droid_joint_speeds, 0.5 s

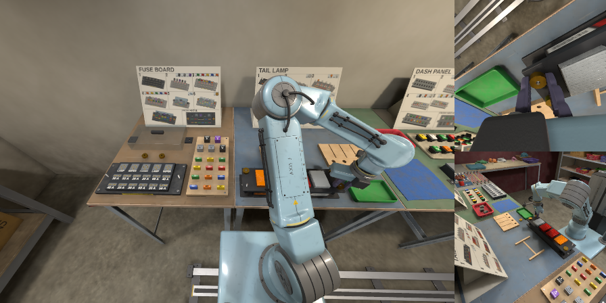R joints -20 51 -97 133 32 82 66, 300 -228 71, 0 1 -100, 30 95 1, 23. Torso joints 430. Base. Camera 18 186 575, 65 1 -76, 2 -100 0

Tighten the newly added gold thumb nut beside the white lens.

[0.10, 0.56, -0.38, 0.07, -0.14, 0.77, 1.51, 0.80, -0.001, 0.000, 0.000, 0.000]
